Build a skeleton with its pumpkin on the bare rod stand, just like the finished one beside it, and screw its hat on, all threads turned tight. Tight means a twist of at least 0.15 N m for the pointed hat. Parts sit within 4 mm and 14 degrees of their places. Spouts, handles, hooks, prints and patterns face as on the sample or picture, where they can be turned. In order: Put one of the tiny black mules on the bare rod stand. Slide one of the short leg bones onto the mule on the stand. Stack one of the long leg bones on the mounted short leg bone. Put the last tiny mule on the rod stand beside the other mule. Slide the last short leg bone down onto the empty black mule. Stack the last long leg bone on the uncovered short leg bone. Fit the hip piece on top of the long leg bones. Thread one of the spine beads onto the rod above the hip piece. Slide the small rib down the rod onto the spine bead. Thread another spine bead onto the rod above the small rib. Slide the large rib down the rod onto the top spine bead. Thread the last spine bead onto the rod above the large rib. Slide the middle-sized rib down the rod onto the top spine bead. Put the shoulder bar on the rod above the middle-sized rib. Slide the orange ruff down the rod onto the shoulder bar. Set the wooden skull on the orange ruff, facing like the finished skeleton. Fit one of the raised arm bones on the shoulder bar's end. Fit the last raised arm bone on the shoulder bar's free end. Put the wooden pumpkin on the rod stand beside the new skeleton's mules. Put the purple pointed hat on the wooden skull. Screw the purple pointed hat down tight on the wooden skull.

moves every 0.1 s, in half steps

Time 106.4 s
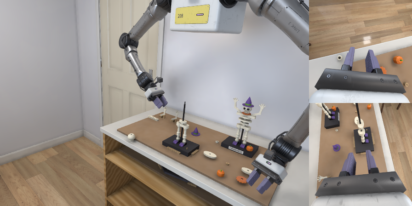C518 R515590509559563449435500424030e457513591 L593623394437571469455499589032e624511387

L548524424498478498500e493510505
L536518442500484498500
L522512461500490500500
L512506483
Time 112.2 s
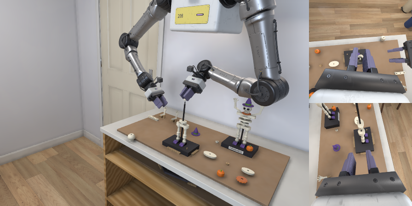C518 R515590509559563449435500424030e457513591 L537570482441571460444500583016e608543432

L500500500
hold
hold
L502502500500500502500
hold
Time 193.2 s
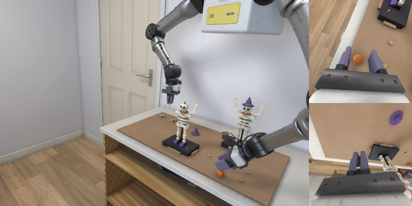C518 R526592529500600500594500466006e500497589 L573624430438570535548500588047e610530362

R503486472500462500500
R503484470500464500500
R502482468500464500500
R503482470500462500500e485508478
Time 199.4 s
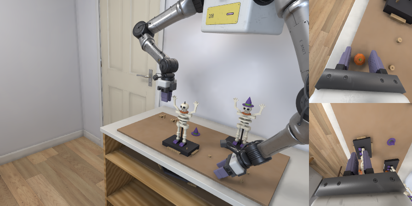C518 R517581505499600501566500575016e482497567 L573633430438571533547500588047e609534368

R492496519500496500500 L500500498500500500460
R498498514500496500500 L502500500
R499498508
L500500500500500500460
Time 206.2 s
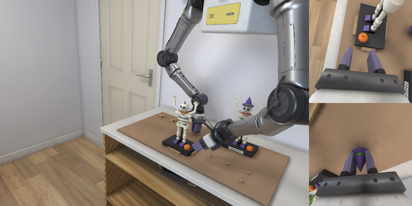C518 R567628523500600500464500593026e519532566 L555621459447571547566499575041e593538374

R483410478500472500500e468472524
R481408474500468500500e463472512
R479412472500466500500e460474501
R479416470500464500500e472478505
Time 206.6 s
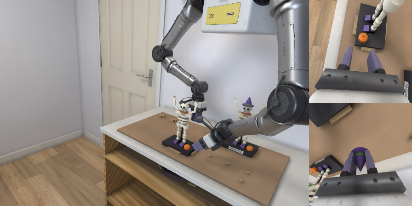C518 R563609517500600500444500583026e511526569 L555621459447571547566500575041e593538374

R478422468500462500500e474482501
R476426466500462500500
R474430463502464500500
R471432461502464500500
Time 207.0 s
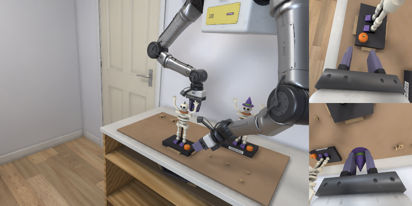C518 R558592510500600500423500564026e503522566 L555621459447571547566500575041e593538374

R469436455500464500500
R464440452500464500500
R459442444500464500500
R457442438500466500500
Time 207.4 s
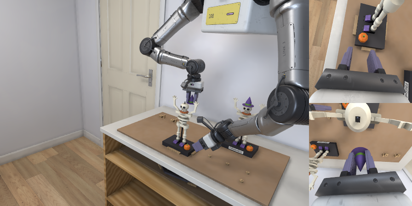C518 R550578500500600500409500541026e492517555 L555621459447571547566500575041e593538374

R455446439500470500500
R457452442500474500500
R467472453500480500500
R476494466500488500500
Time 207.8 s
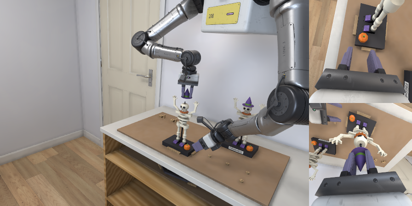C518 R542569488500600500403500524026e482511543 L555621459447571547566500575041e593538374

R488514481
R495524493500498500500
R500518500
hold
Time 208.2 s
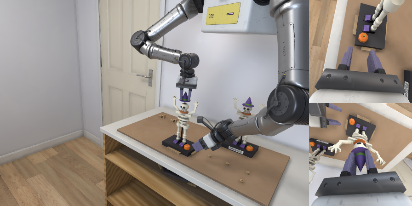C518 R540572485500600500402500520026e482511541 L555621459447571547566500575041e593538374

hold
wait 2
R502500498
R502500496502500500500
hold
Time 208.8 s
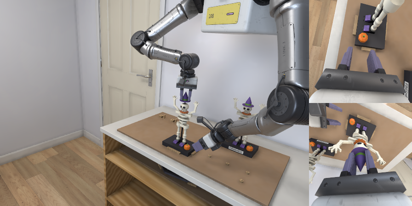C518 R540572485500600501402500520026e482511540 L555621459447571547566499575041e593538374

R500502498
R500508500 L500500500
R500512500
R500508500
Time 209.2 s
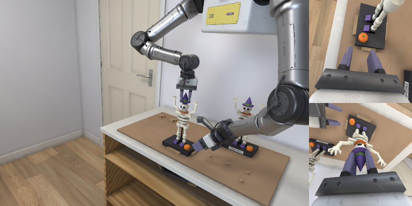C518 R540574484500600501402500520026e482511540 L555621459447571547566499575041e593538374

hold
R500500500
hold
hold
R500500500498526500504
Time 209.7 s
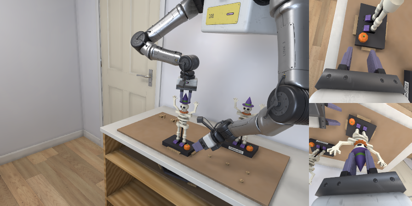C518 R540574485500600501402500520026e483511540 L555621459447571547566499575041e593538374

R500500500498556500500
R500500500498580500500
R500500500498596500500
R500500500500602500500
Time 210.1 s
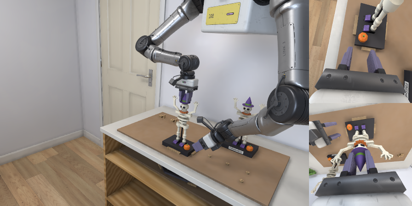C518 R540574485500600500427500569026e490518548 L555621459447571547566499575041e593538374

R500500500500604500500
R502500500500604500500
R500500500500604502500
R500500500500604500500
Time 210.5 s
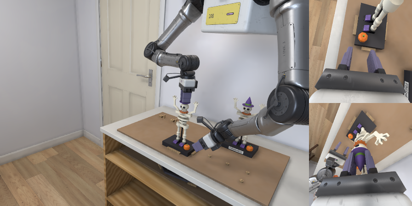C518 R540574484500600500497500600026e502525557 L555621459447571547566499575041e593538374

R500500500500604500500
R500500500500604500500
R500500500500604500500
R500500500500604500500
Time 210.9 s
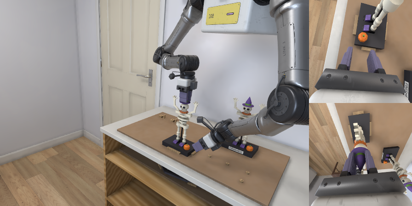C518 R540574484500600500569500573026e515531562 L555621459447571547566499575041e593538374

R500500500500604500500
R500500500500604500500
R500500500500604500500
R502500500500604500500
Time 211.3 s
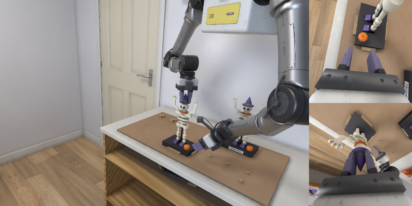C518 R540574484500600500600500502026e530536565 L555621459447571547566499575041e593538374

R502500500500606500500
R502500500500604500500
R502500500500604500500
R500500500500604500500
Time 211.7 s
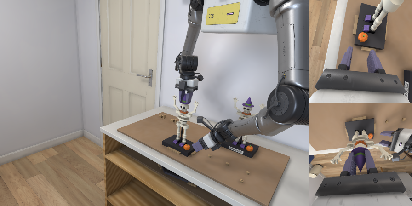C518 R540574484500600500578500438026e549540565 L555621459447571547566499575041e593538374

R500500500500604500500
R500500500500604500500
R500500500500604500500
R500500500500604500500e592500461
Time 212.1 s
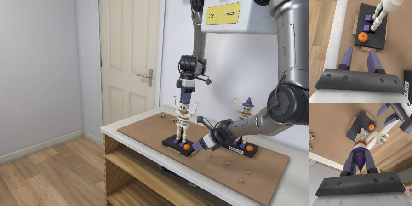C518 R540574484500600500501500400026e570542559 L555621459447571547566499575041e593538374

R500500500500604500500
R500500500500604500500
R500500500500604500500e592486439
R500500500500604500500
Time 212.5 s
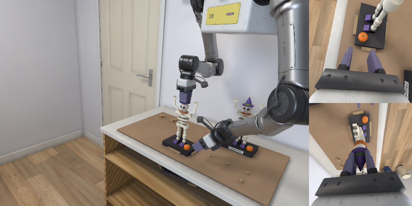C518 R540574484500600500430500429026e590540548 L555621459447571547566499575041e593538374

R500500500500600500500
R502502500500586500500e563476434
R500500500500566500510
R500500500500536500500
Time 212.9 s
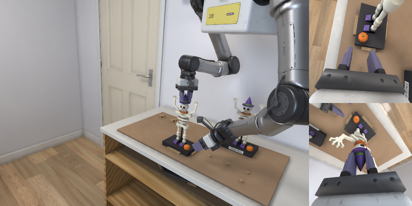C518 R540574484500600500401500486026e605535534 L555621459447571547566500575041e593538374

R500498500
hold
R500498500500496500500
R500500500500474500500
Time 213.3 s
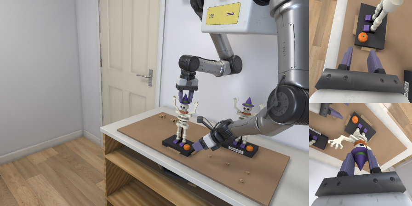C518 R540574485500600500400500491036e606535533 L555621459447571547566499575041e593538374

R500500500500446500500
R500500500500420500500e435524566
R500500498500402500500
R498500500500394500500
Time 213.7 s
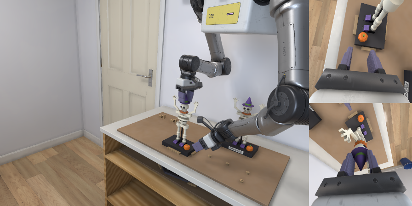C518 R540574484499600500415500448036e593539545 L555621459447571547566500575041e593538374

R500500500500394498500e403518567
R500500500500394498500
R498500500500394500500
R500500500500394500500
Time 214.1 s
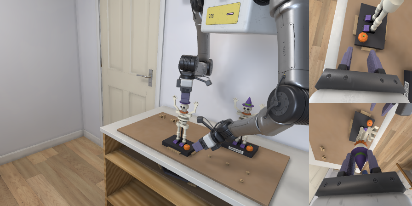C518 R540574484499600500489500401036e573542558 L555621459447571547566500575041e593538374

R500500500500394498500
R500500500500394498500e399494530
R500500500500396500500
R500500500500396500500
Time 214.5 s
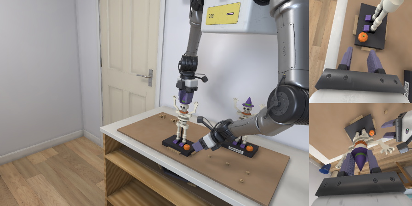C518 R540574485499600500563501423036e551541565 L555621459447571547566500575041e593538374

R500500498500394498500
R498500498500394498500
R500498500500396500500
R502498500500396500500
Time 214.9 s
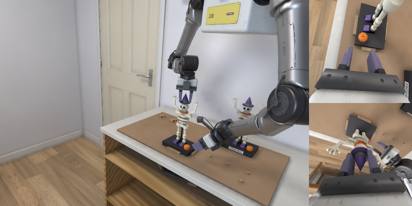C518 R540574484500600500600501491036e533537565 L555621459447571547566500575041e593538374

R500500500500394498500
R498500500500394498500
R500500500500394500500
R500500498500394500500
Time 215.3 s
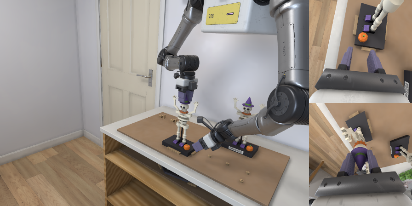C518 R540574485500600500575500566036e517532563 L555621459447571547566500575041e593538374

R500500500500394500500
R500500500500396500500
R500500500500396500500
R500500498500394498500
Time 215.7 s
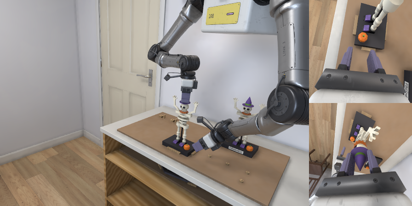C518 R540574485499600500506500600036e504526558 L555621459447571547566500575041e593538374

R500498498500394498500
R500498500500394500500
R500500500500398500500
R500500500500412500500
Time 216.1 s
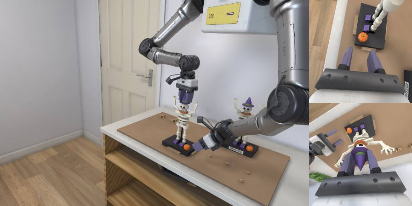C518 R540574485500600500433500574036e492519550 L555621459447571547566500575041e593538374

R500500500500432500500
R500500500500462500500
R500500500
hold
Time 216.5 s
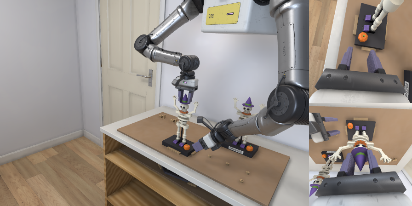C518 R540574484500600500413500549036e487515546 L555621459447571547566500575041e593538374

hold
R500500500502500500485
hold
hold
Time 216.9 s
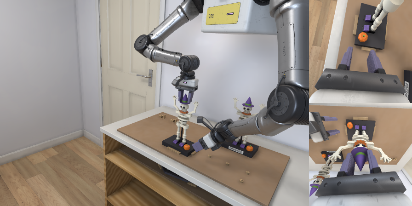C518 R540574485500600500413500549033e487515545 L555621459447571547566500575041e593538374

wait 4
R500500500500500500493
R500500500500500500504
hold
R500500500500504500500
R500500500500528500500
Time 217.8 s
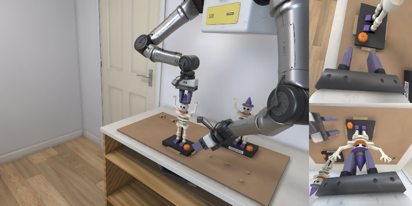C518 R540574485500600501413500550026e487515545 L555621459447571547566500575041e593538374

R500500500498554500500
R500500500498578500500
R500500500500596500500
R500500500500604500500
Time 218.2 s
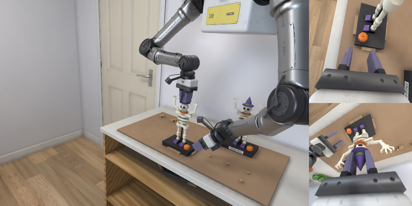C518 R540574485500600500444500583026e495521552 L555621459447571547566499575041e593538374

R500500500500606500500
R500500500500606500500
R500500500500606500500
R500500500500606500500
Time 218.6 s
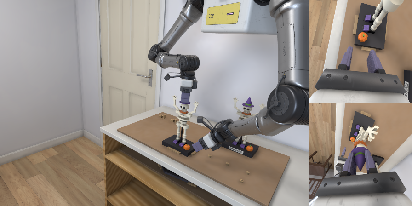C518 R540574484500600500530500595026e508528560 L555621459447571547566499575041e593538374

R500500500500606500500
R500500500500606500500
R500500500500606500500
R500500500500606500500
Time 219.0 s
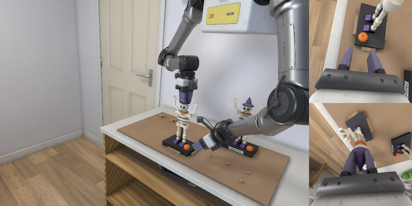C518 R540574484500600500590500545026e522534564 L555621459447571547566499575041e593538374

R500500500500606500500
R500500500500606500500
R500500500500606500500
R500500500500606500500
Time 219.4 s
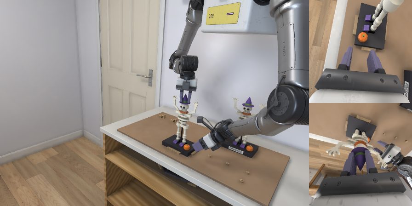C518 R540574484500600500597500476026e539539566 L555621459447571547566499575041e593538374

R500500500500604500500e580514493
R500500500500604500500
R500500500500606500500
R502500500500606500500
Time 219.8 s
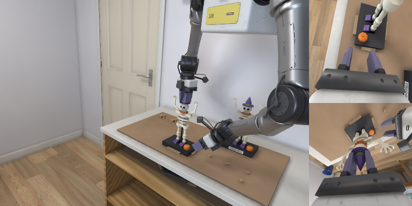C518 R540575484500600500542500409026e558541563 L555621459447571547566499575041e593538374

R502500500500606500500e591504470
R502500500500604500500
R500500500500604500500
R500500500500606500500
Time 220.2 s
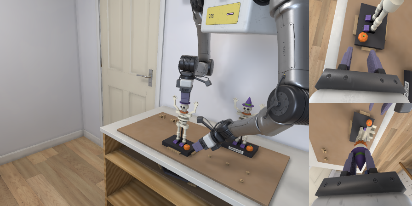C518 R540575485500600500464500407026e579541555 L555621459447571547566499575041e593538374

R500500500500606500500e592486439
R502500500500604500500
R502500500500602500500
R500500500502588500500e567478432
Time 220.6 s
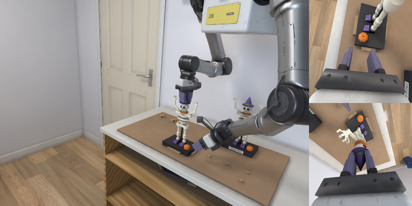C518 R540575485500600500408500460026e599537541 L555621459447571547566499575041e593538374

R500500500502566500510
R500500500500536500500
R500500500500512500500
hold
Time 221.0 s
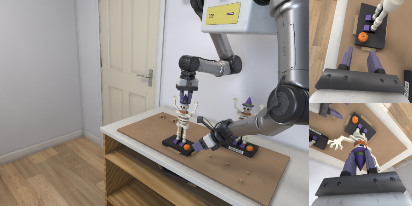C518 R540575485500600500400500491026e606534533 L555621459447571547566499575041e593538374

hold
hold
hold
hold
R500500500500496500500
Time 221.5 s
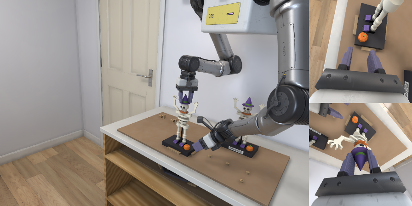C518 R540575485500600500400500491036e605535533 L555621459447571547566499575041e593538374

R500500500500474500500
R500500500500448500500e461518545
R500500500500422500500
R500500500500404500500e422524573
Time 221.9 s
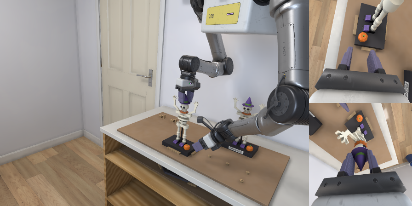C518 R540575484500600500415500448036e598538542 L555621459447571547566499575041e593538374

R500500500500398498500
R498500500500396498500
R500500500500396498500e404512557
R500500500500396500500
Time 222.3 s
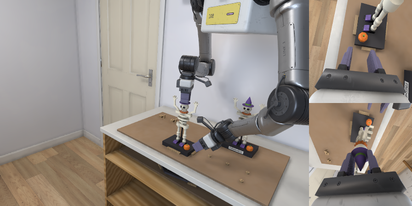C518 R540575485500600501477500403036e578542556 L555621459447571547566500575041e593538374

R498500500500398500500
R500500498500398498500
R500500500500396498500e401494529
R500500500500396498500
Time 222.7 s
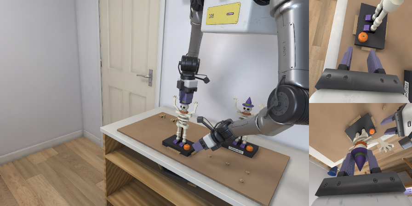C518 R540575485500600501552501415036e557541563 L555621459447571547566500575041e593538374

R498500500500396500500
R500500498498396498500
R500500500500398498500
R500498500500398500500
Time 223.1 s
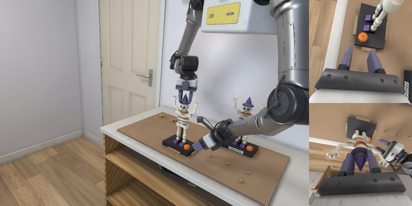C518 R540575485500600500597500476036e538538566 L555621459447571547566500575041e593538374

R500500498500396500500
R500500500500396500500
R500500500500396498500
R500500500500396498500
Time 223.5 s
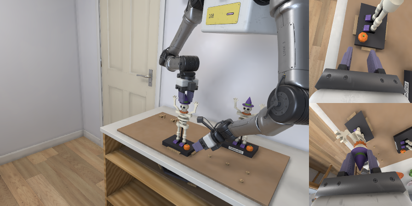C518 R540575485500600500585500552036e522534564 L555621459447571547566500575041e593538374

R500500500500396500500
R500498500500396500500
R500498500500396500500
R500500500500396500500
